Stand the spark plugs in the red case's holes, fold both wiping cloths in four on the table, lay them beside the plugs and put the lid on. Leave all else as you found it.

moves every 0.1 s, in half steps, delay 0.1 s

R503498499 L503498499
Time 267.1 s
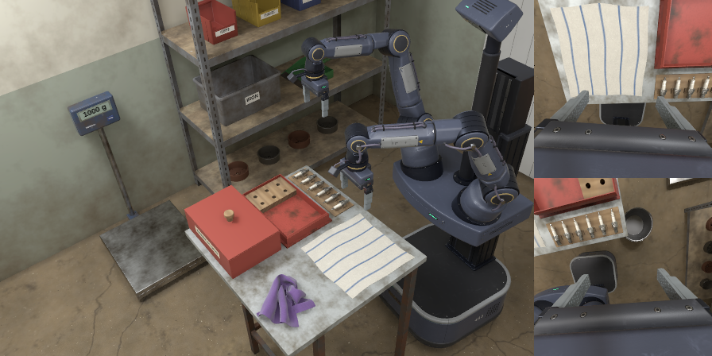C541 R520763642500600500453500588110e593717668 L543785543500600500453500588110e622725540

R503494499 L503494499
R502484501e498484499 L502484501e498486499
R502468501e500468500 L502470501e498468499
R504454501e500456500 L502454501e500456500
R504446499e499456497 L504446499e499456502
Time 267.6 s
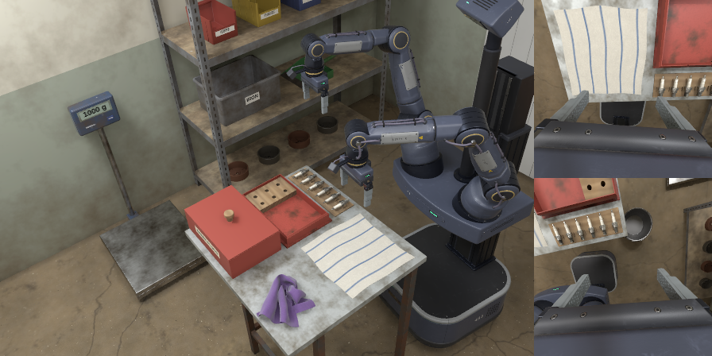C541 R520758642500600500453500588110e593714668 L543780543500600500453500588110e622722540

R503446499e497456497 L504446499e499456502
R503450499e497458497 L503452499e498458499
R502454501e498456499 L500454500e498458499
R503454499e498456499 L502454501e498456499
R503456499e498456499 L502456501e498458499
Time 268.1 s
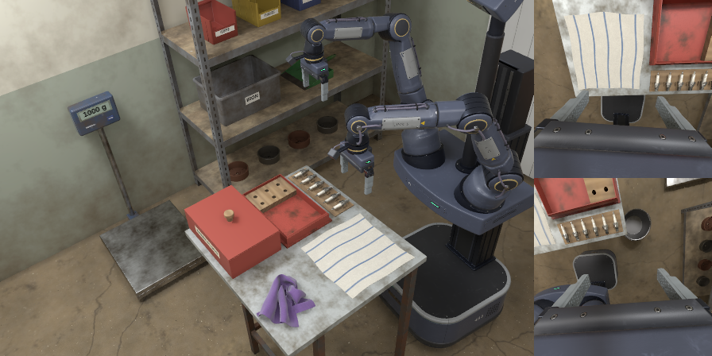C541 R520745642500600500453500588110e593702667 L543767543500600500453500588110e622710540

R503456499e499456497 L503456499e500456500
R502456501e501456498 L503456499e500456500
R504460499e500458500 L504460501e500458500
R504468501e501458503 L502468501e499460497
R502482501e500474500 L503484499e498474499
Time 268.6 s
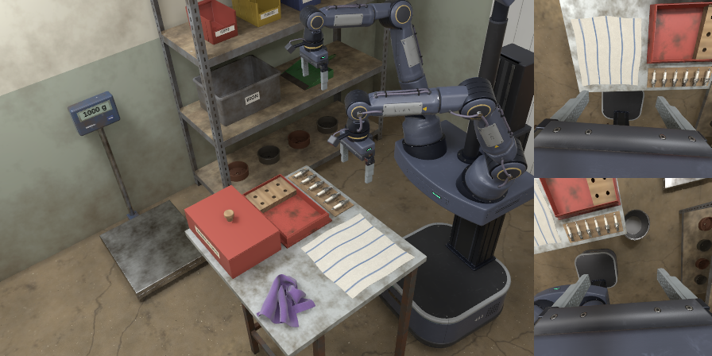C541 R520734642500600500453500588110e593691667 L543756543500600500453500588110e622699540

Le498492499
hold
hold
R504498499
R504498499
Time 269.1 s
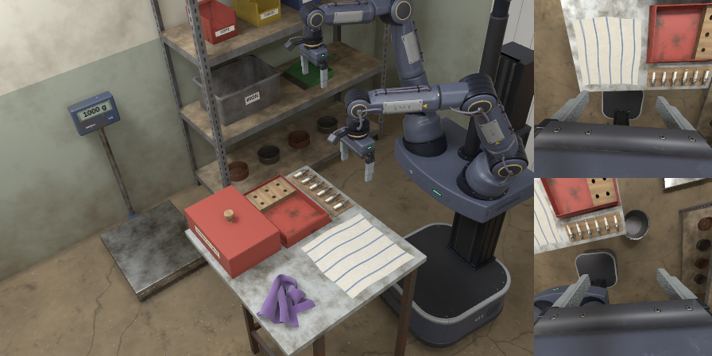C541 R520733642500600500453500588110e593687668 L543755543500600500453500588110e622696540

B505502503
B518506508
B533511515
L496502492 B544515521
B551518525
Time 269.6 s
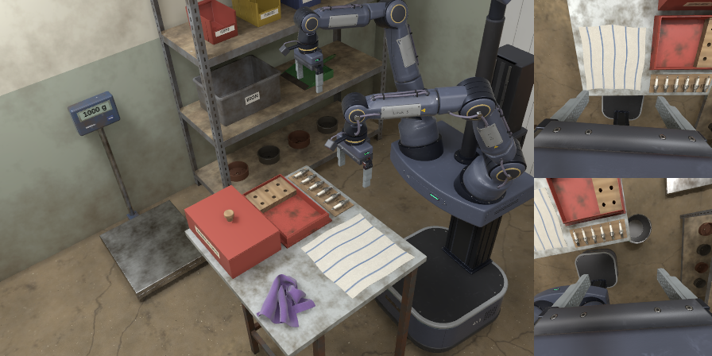C541 R511733628500600500450500586110e582687656 L538755530500600500450500586110e616696530

B552519525
B547517523
B536513518
B522507511
hold
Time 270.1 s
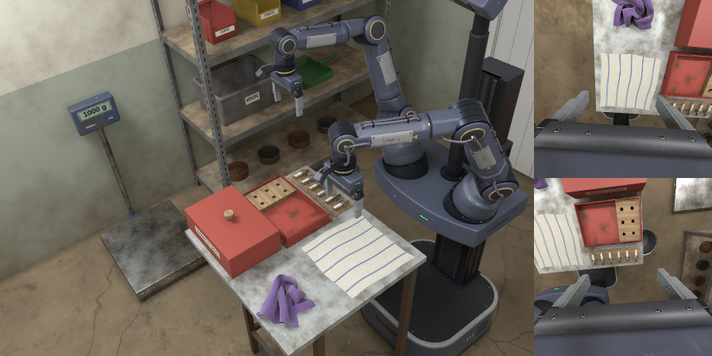C541 R495733600500600500444500583110e566687636 L529755505500600500444500583110e608695512

hold
hold
hold
hold
hold
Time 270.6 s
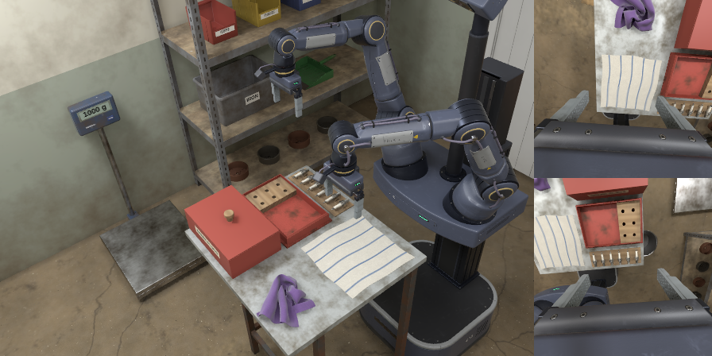C541 R495733600500600500444500583110e564687634 L528755505500600500443500582110e607696511

hold
E500501
E506512
E513527
E518537
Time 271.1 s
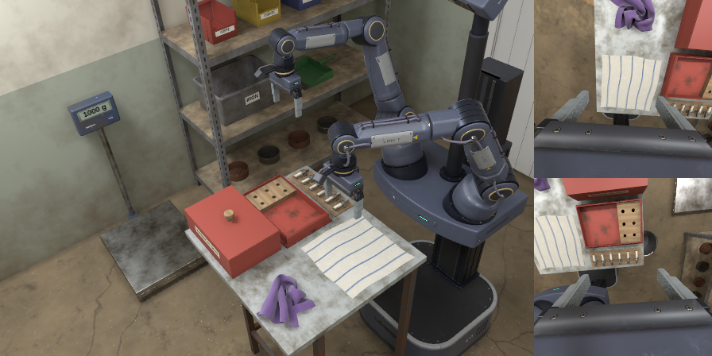C541 R495733600500600500444500583110e564687634 L528755505500600500443500583110e607696511

E515531
hold
hold
hold
hold
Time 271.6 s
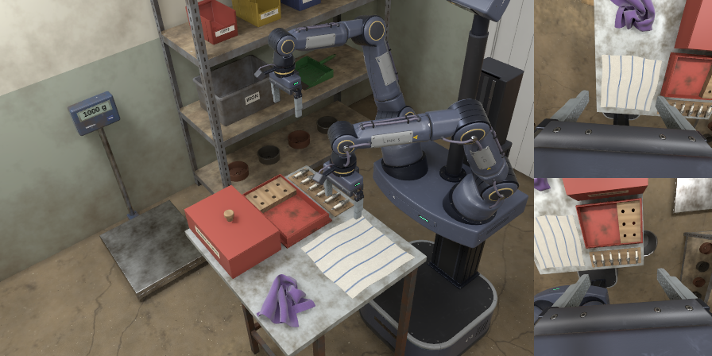C541 R495733600500600500444500583110e564687634 L529755505500600500443500583110e607696511

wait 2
R503548515507500490460 L503498499500500500460
R503596529516500479460 L503498499500500500460
R501618537519500474460 L500500500500500500460
R502618538519500474500 L502500501500500500460
R504614539519500474460 L504498500500500500460
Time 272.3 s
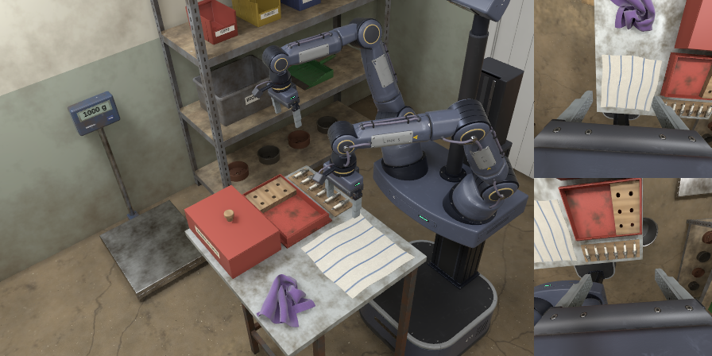C541 R495750605513599509443500582096e560688631 L528755505500600500444500583090e607696511

R505616537519500474460 L504498500500500500460
R503614536519500474460
R503614536519500474500
R502610535519500476500
R504606534519498478500
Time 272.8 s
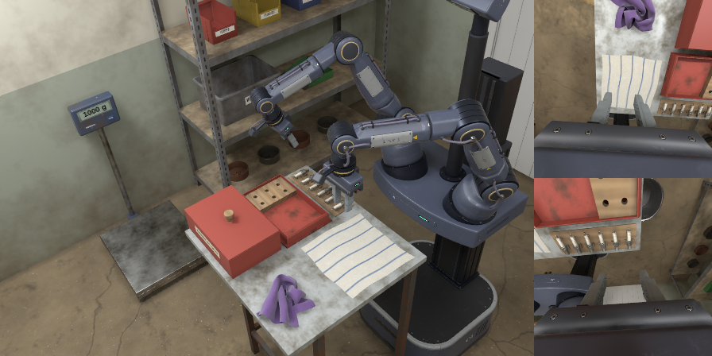C541 R495780615536590524444501583046e543696621 L528755505500600500443500583036e607696511

R508594527515498481500
R509578521511500483500
R513572518510500485500
R517572516510500485500
R520572513511500488500
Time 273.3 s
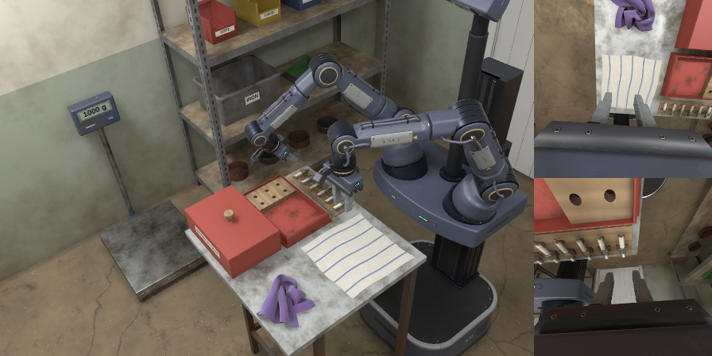C541 R497804622552578535443500582030e527709613 L528755505500600500443500583036e607696511

R518566512510500490500
R514542508506500492500
hold
R503498499
hold
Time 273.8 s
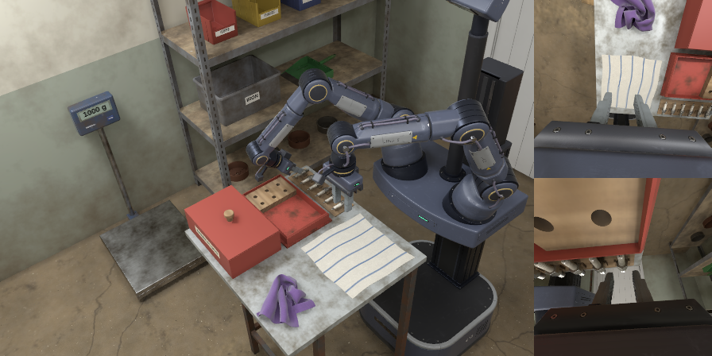C541 R500818624559570541443500582030e519719609 L528755505501600500444500583036e607696511

hold
hold
R503496499 L504498500
L505498498
R503496499
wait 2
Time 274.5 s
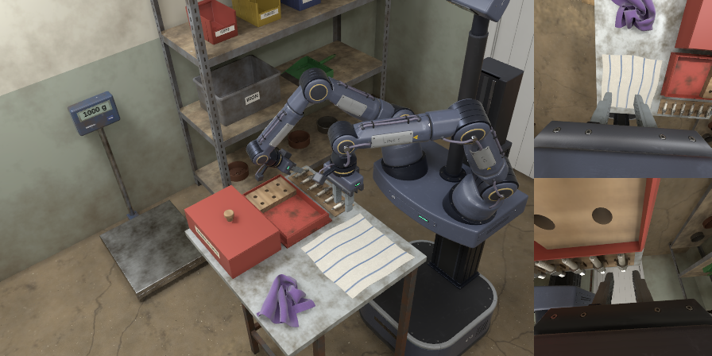C541 R500817624558570540443500582030e519719609 L529755505501600500444500583036e607695511

R503514499
R504528500
R506536501
R505534503497500501500
R504520502
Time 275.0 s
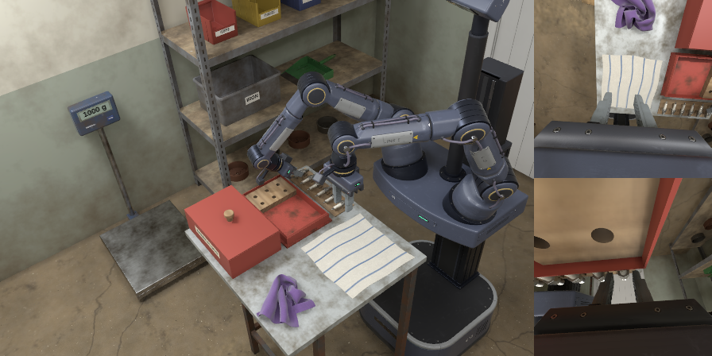C541 R501824624558571540443500582030e517723609 L529755504501600500443500583036e607695511

hold
hold
R503498499
R503498499502500501470
hold
R503498499500500500500
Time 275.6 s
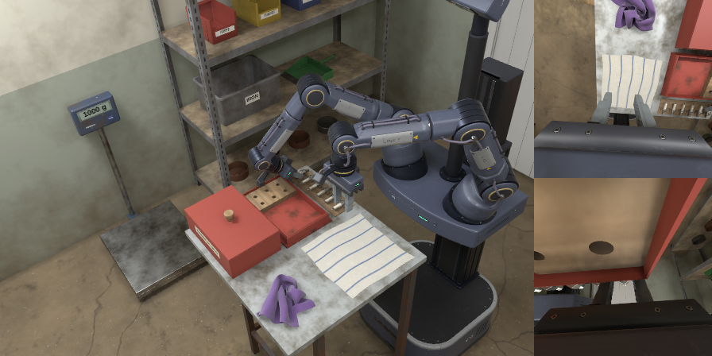C541 R501825624558571540443500582030e517723609 L529755505501600500444500583036e607695511

hold
R502498501
hold
hold
hold
R496454495488500518500
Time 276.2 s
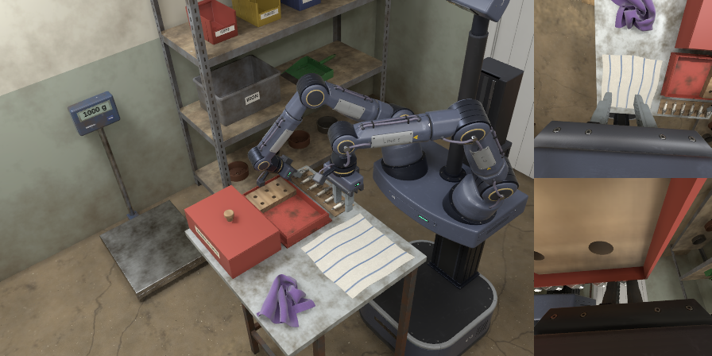C541 R501825624558571540443500582010e517723609 L529755505501600500443500583036e607695511

R486414488474500536500
R469414472465500549500
R450446457463500553500
R434470446461500556500
R428482443461500556500
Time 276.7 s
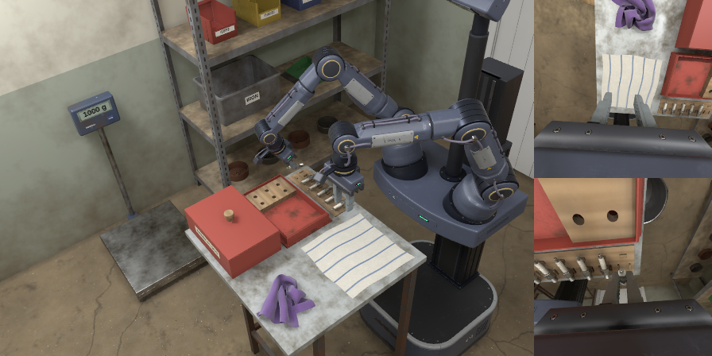C541 R492810618526595518443500582010e535701621 L529755505500600500443500583036e607696511

R427486442461500556500
R425484441458500557500
R424482439457500559500
R424480439458500557500
R427482441460500558500
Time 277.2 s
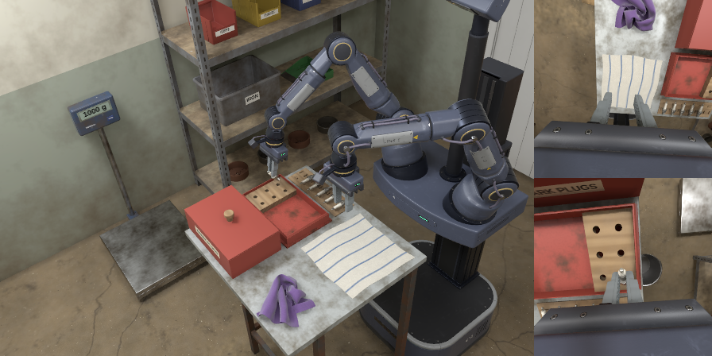C541 R472806602476596483443500582010e542698631 L529755505501600500444500583036e607696511

R435486447463500553500
R454506464470500543500
R472524480479500532500
R489522494486500517500
R498508499494500506500
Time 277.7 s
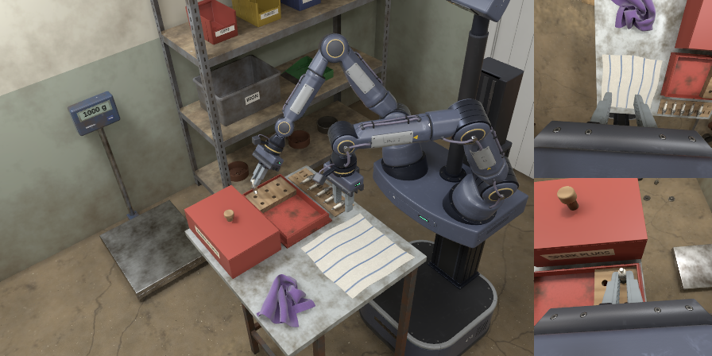C541 R459806593445574462443499582010e537706645 L529755505500600500443500583036e607696510

hold
hold
hold
hold
R504500500
R504500500
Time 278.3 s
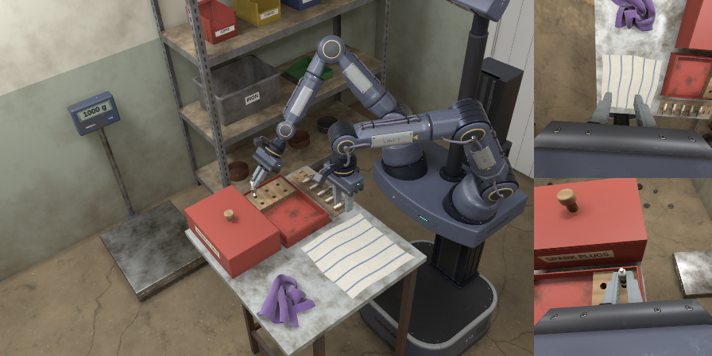C541 R458808593443572460443500582010e536708648 L529755505501600500443500583036e607696510

hold
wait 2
R504500500
R505504503499500502500
R505506503
R504508500
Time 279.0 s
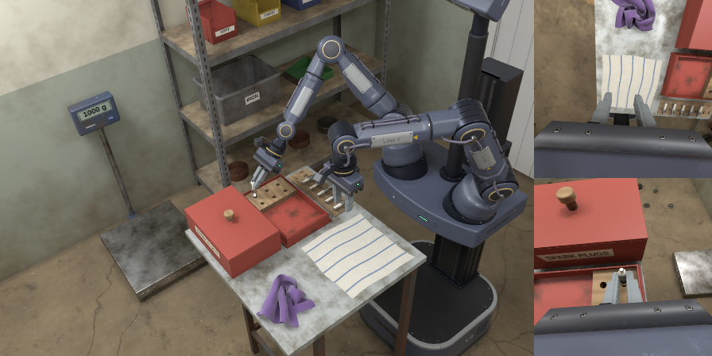C541 R459809593443571460443500582010e535709649 L529755504501600500443500583036e607696510

R503508499
R503508499
R503508499
R503510499
R503510499
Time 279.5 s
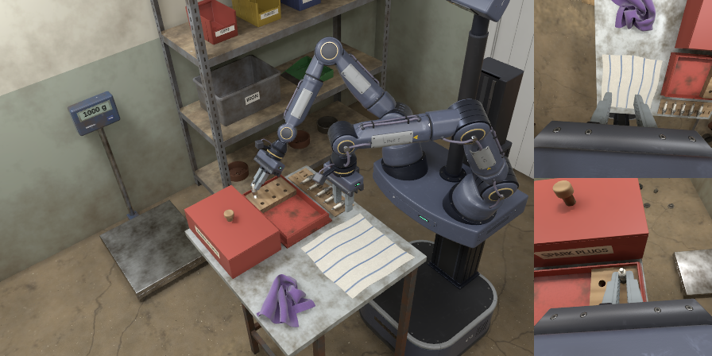C541 R459811593442571460443500582010e534711650 L529755505500600500443500583036e607696510

R502508501
R502506501
R502508501
R503506499
R503502499
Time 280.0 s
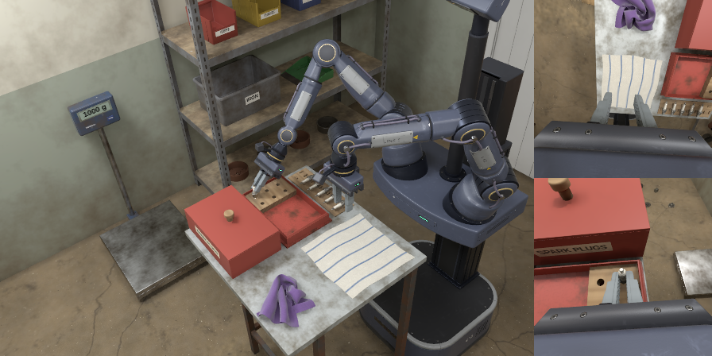C541 R459814593442571460443500582010e532713651 L529755505500600500443500583036e607696511

hold
hold
R502498501500500500520
hold
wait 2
R503498499
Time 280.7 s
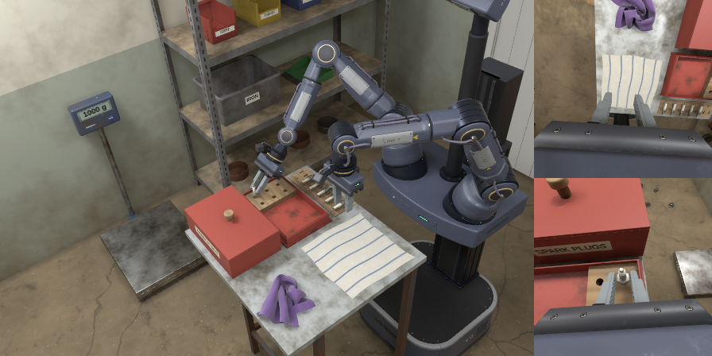C541 R459815593442571460443500582029e532714651 L529755505501600500443500583036e607696511

hold
R513482505506500494500
R532452517514500483500
R547434523520500472500
R558452527525500461500e558426413
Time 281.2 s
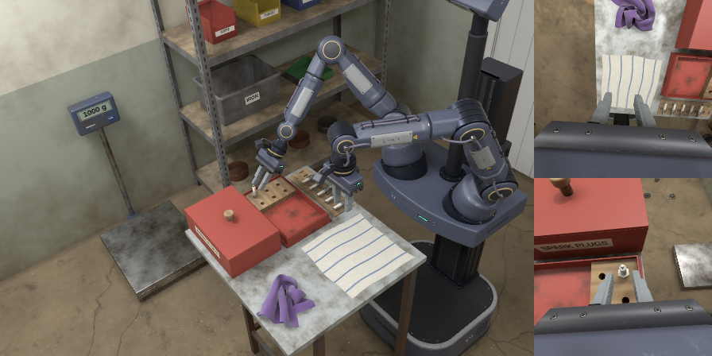C541 R463809595448578464443500582030e536707645 L529755505501600500443500583036e607696510

R565482531531500455500e535458430
R571504536538500450500
R578510537539500448500
R582512537541502445500
R582510537541502445500
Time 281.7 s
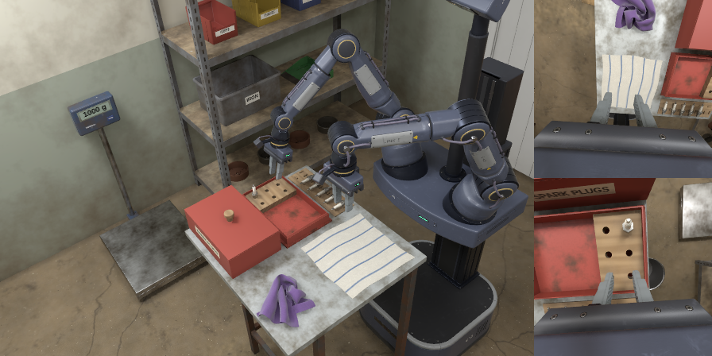C541 R481806603487599490443501582030e544696628 L529755504501600500444500583036e607696511

R580508536541500445500
R582506537542500443500
R581510535542500443500
R575518533542500443500
R555536525537498447500
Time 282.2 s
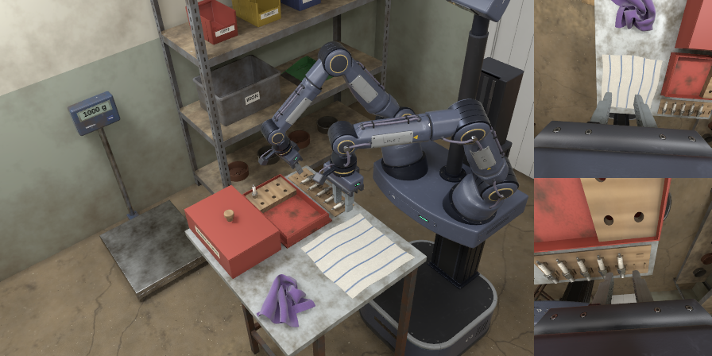C541 R501809612536590525444500583030e536701617 L529755504500600500444500583036e607696511

R533552515531498455500
R517542507520500472500
R508520502
hold
R504498500500500500500
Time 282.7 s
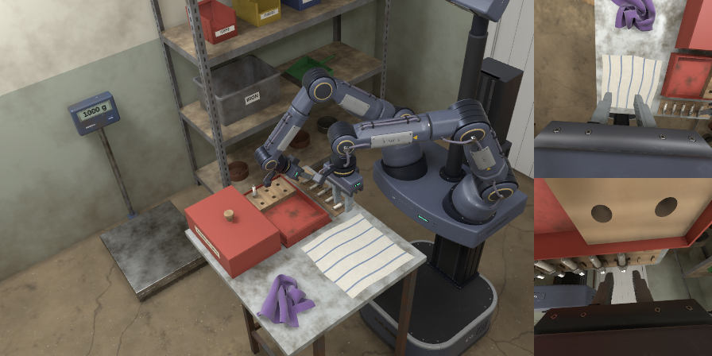C541 R507818615558571540443500582030e522716605 L529755504501600500444500583036e607696511

hold
R500500500
R500510500
R502524501
R502534501
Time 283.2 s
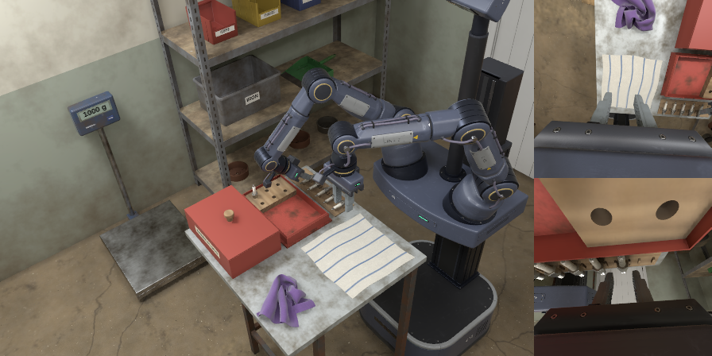C541 R507820615558571540443500582030e521718605 L529755504500600500443500583036e607696511

R502534501
R503524499
hold
hold
hold
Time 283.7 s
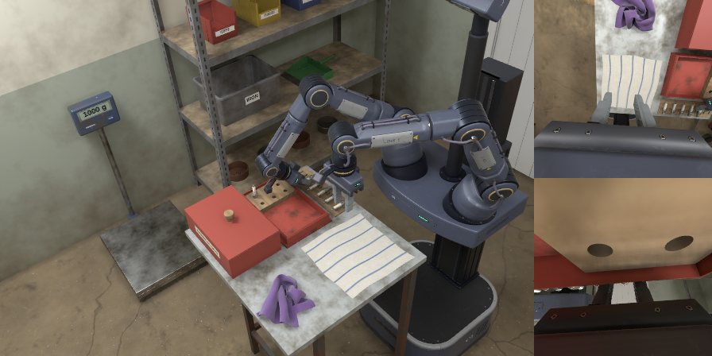C541 R507825615558571540443500582030e519721604 L529755504500600500443500583036e607696511

hold
hold
R500496500
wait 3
R503498499500500500470
hold
hold
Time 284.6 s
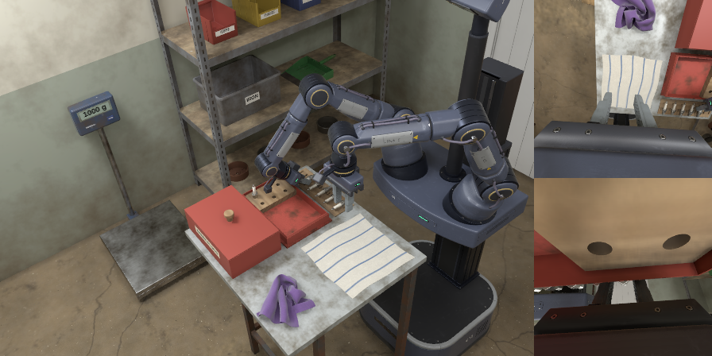C541 R507825615558571540443500582030e519721604 L529755504500600500443500583036e607696511

hold
hold
hold
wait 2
R496454495488500518500
R488416489476500537500
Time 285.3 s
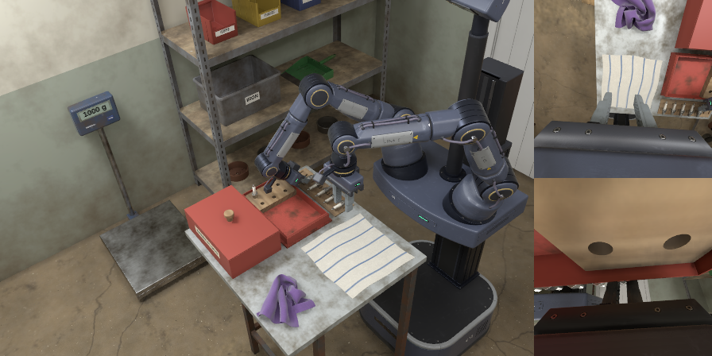C541 R507823615556574538443500582010e521717606 L528755504501600500443500583036e607696511

R469414474465500549500
R452444458463500553500
R435470447462500554500
R428480443459500555500
R425484441458500557500
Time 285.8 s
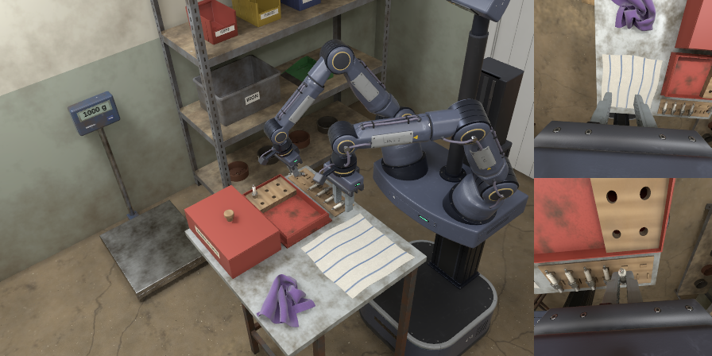C541 R495809606518598513443500582010e538699618 L529755504501600500443500583036e607696511

R423484440457500559500
R426484440459500560500
R426482440459500560500
R427480441458500557500
R433484448462500554500
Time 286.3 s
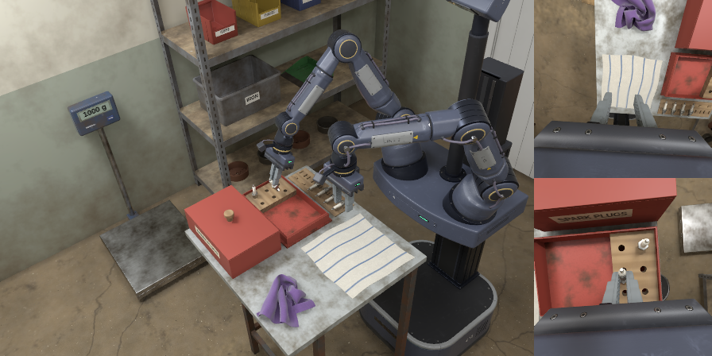C541 R475805590467591477443500582010e545695627 L529755504500600500443500583036e607696511

R453506466470500543500
R475526482479500530500
R490522493487500516500
R499508497494500506500
hold
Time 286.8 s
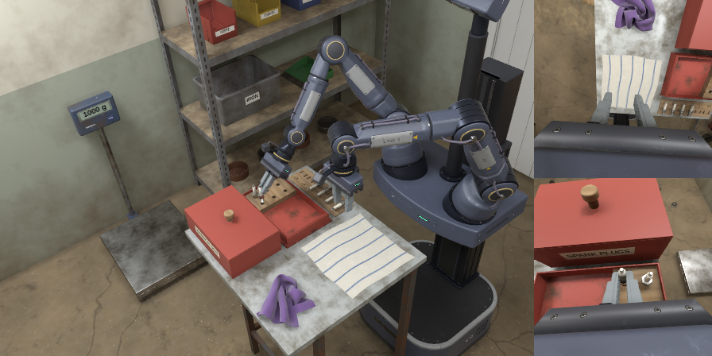C541 R465807584443572460443500582010e536704638 L529755505501600500444500583036e607696511

hold
R503500499
hold
R502502501
R502504501
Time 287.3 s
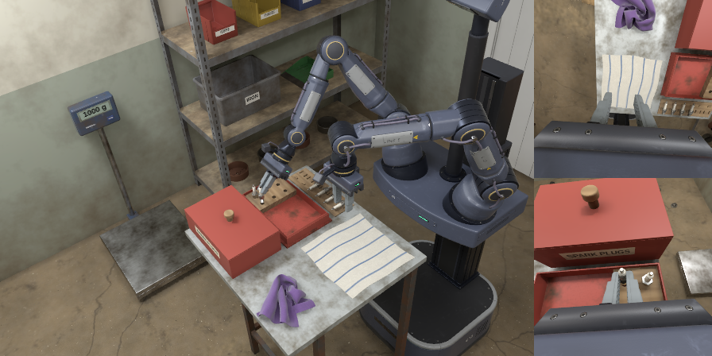C541 R465808584443572460443500582010e536704638 L529755505500600500444500583036e607696511

R503508499
R503508499
R504508500
R504508502
R502510501
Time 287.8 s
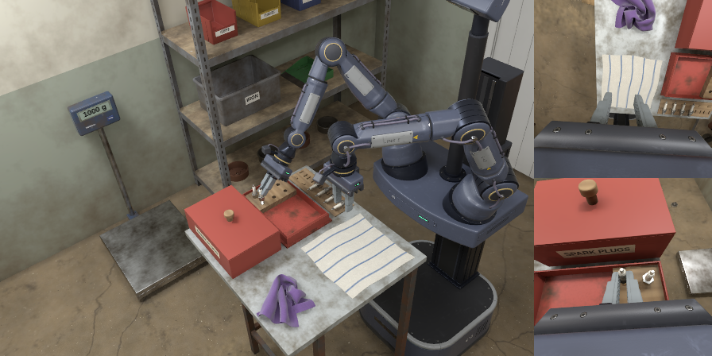C541 R466810584443572460443500582010e535705638 L529755505501600500444500583036e607696511

R503510499
R503508499
R503508499
R502508501
R503508499
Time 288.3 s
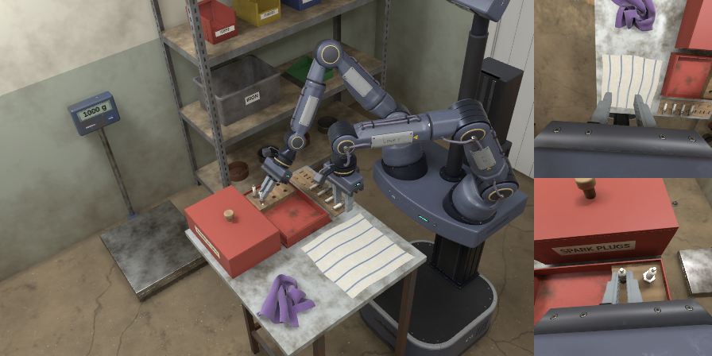C541 R466813584443572460443500582010e533707638 L529755505500600500443500583036e607696511

R503506499
hold
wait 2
R503498499499500502520
hold
hold
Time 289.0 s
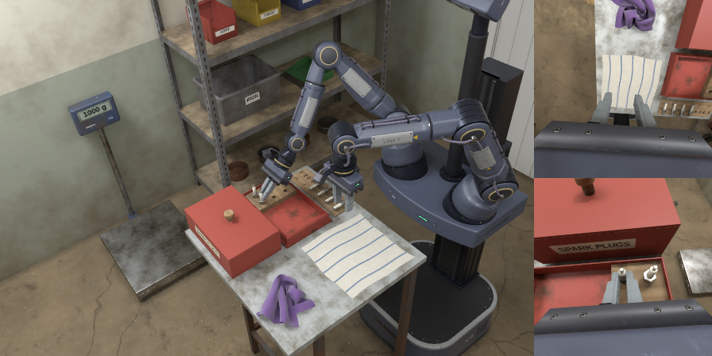C541 R465815584443572460443500582010e531708639 L529755505501600500443500583036e607696511

hold
hold
hold
R513478509506500492500
R534444521516500479500
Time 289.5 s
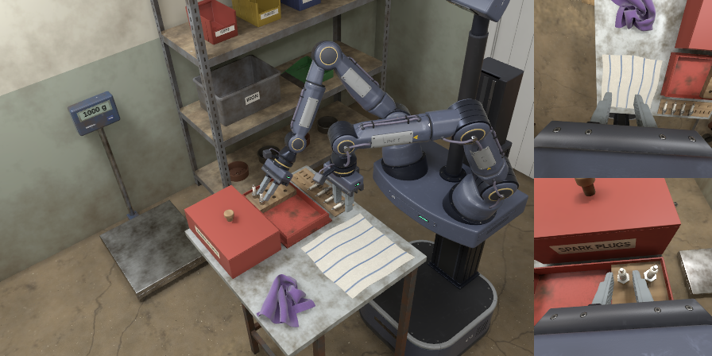C541 R466815584443572460443500582030e531708639 L529755505501600500443500583036e607696511

R554432527522500467500
R568458530530500457500
R573490533535500451500e537468443
R579506535540502447500
R580512541541502445500
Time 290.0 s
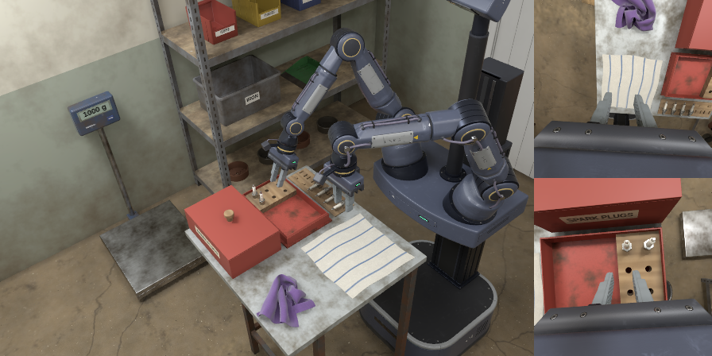C541 R483806592477596484443500582030e547693624 L529755504501600500443500582036e607696511

R582510537541500445500
R582508537542500443500
R583508536542500443500
R581508535541500445500
R579512535541500445500
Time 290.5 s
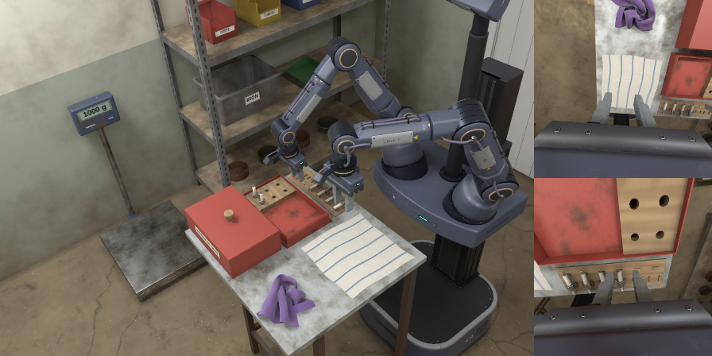C541 R504808601526595519443500582030e540698613 L529755504500600500444500583036e607696511

R565524531538500446500
R544546519535500451500
R526552511528500461500
R512532504
R505508503503500495500
